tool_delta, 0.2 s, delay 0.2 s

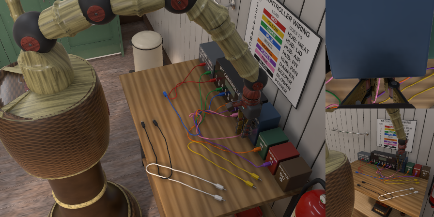R 295 1031 878, -1 100 0, 31 0 -95, 12. Base. Camera 1088, -2 71 70, 100 3 0

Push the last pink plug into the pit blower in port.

R518501500500501500488
